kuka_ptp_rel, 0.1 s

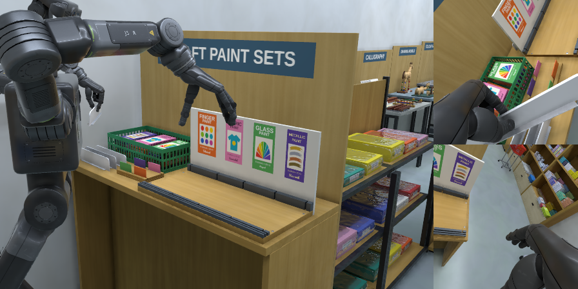R joints 3 122 18 119 106 -61 40, 382 -325 405, 0 0 -100, 100 0 0, 96, tips 15 -12 123, 21 106 124, 4 106 125, -13 107 122, -28 104 102. L joints 85 145 -75 117 117 -67 -36, 107 568 283, -1 5 -100, -100 8 1, 0, tips 15 -41 124, 16 -54 126, 7 -45 63, -10 -43 56, -22 -42 51. Torso joints 380. Base. Camera 143 -1287 613, 26 93 -26, 96 -26 2

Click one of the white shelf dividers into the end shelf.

SET_base({forward 7.6, left -2.8, turn_left -3.29})
